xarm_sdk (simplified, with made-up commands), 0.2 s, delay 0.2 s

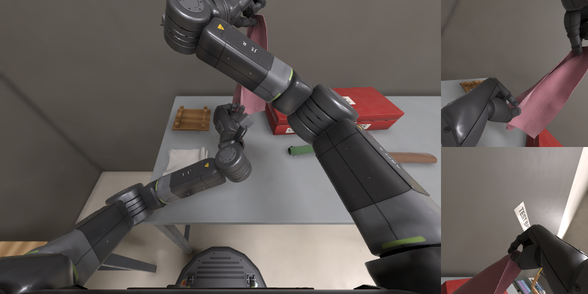R 593 -79 1281, 53 -61 -59, 55 -28 79, 0, tips 11 46 122, 22 51 125, 6 45 63, -10 43 56, -22 42 51. L 519 -59 1074, 81 -56 -17, -58 -80 -13, 0, tips 14 -38 125, 17 -51 125, 7 -43 64, -9 -41 57, -22 -41 52. Base. Head 0 49. Camera 84 0 1397, 64 0 -77, 0 -100 0
right.set_servo_cartesian([592.9, -79.1, 1281.1, 126.7, 11.0, 48.7])
right.set_gripper_position(0)
right.move_thumb(10.9, 45.6, 122.1)
right.move_index(21.7, 51.1, 124.6)
right.move_middle(6.4, 45.2, 62.5)
right.move_ring(-10.5, 42.6, 55.8)
right.move_little(-22.1, 41.9, 50.7)
left.set_servo_cartesian([518.6, -59.3, 1074.3, -141.1, -77.6, -74.3])
left.set_gripper_position(0)
left.move_thumb(14.4, -38.3, 125.3)
left.move_index(16.7, -50.6, 125.3)
left.move_middle(6.7, -43.5, 64.3)
left.move_ring(-9.5, -41.1, 57.1)
left.move_little(-21.5, -40.8, 52.0)
base.move(0.0, 0.0, 0.0)
head.move(0.0, 48.6)

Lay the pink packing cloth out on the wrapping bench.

right.set_servo_cartesian([591.0, -82.6, 1282.1, 127.4, 10.3, 54.5])
right.move_thumb(17.3, 56.8, 117.5)
right.move_index(19.8, 37.9, 118.4)
right.move_middle(6.4, 44.5, 63.2)
right.move_ring(-10.7, 42.6, 55.9)
right.move_little(-21.5, 41.6, 50.8)
left.set_servo_cartesian([520.9, -55.1, 1076.5, -143.5, -75.9, -77.1])
left.move_thumb(17.4, -59.8, 116.8)
left.move_index(20.5, -31.7, 116.7)
left.move_middle(6.7, -44.5, 63.0)
left.move_ring(-10.7, -43.4, 55.6)
left.move_little(-21.5, -41.8, 51.0)
base.move(0.2, 0.0, 0.0)
